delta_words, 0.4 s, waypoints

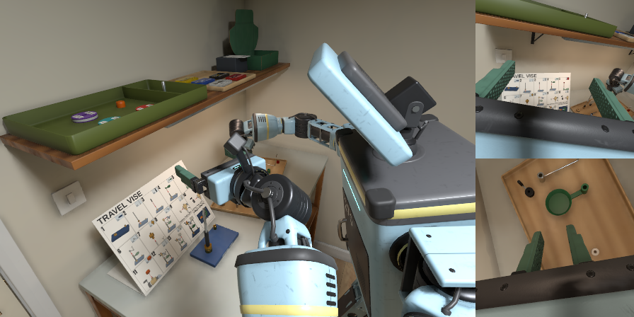R 27 617 1186, 23 85 47, 85 6 -52, 34. L -74 255 461, -63 7 77, 78 -1 63, 110. Base. Camera 782, -2 48 88, 100 4 0

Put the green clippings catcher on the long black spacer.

R right 76 down 72 away 35 cw 26 tipright 4 L right 0 B500500500
